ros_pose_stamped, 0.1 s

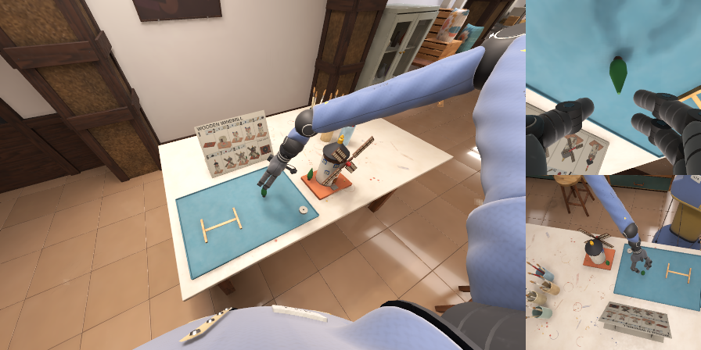R 696 -49 139, 16 37 -91, -90 43 1, 44, tips 0 -34 177, 15 32 178, -15 33 178. Base. Head -3 47. Camera 136 -9 777, 68 -3 -74, -5 -100 0
pose: {position: {x: 0.6961, y: -0.0486, z: 0.1392}, orientation: {x: -0.523, y: 0.826, z: 0.115, w: 0.173}}
gripper: {position: 0.0442}
thumb: {thumb_x: 0.0000, thumb_y: -0.0341, thumb_z: 0.1769}
index: {index_x: 0.0152, index_y: 0.0324, index_z: 0.1780}
middle: {middle_x: -0.0152, middle_y: 0.0328, middle_z: 0.1785}
base: {forward: 0.0000, left: 0.0000, turn_left: 0.000}
head: {pan: -0.048, tilt: 0.821}

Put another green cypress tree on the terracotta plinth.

pose: {position: {x: 0.6931, y: -0.0434, z: 0.1226}, orientation: {x: -0.564, y: 0.798, z: 0.124, w: 0.174}}
thumb: {thumb_x: 0.0000, thumb_y: -0.0340, thumb_z: 0.1769}
index: {index_x: 0.0152, index_y: 0.0322, index_z: 0.1781}
middle: {middle_x: -0.0152, middle_y: 0.0326, middle_z: 0.1785}
head: {pan: -0.045, tilt: 0.821}
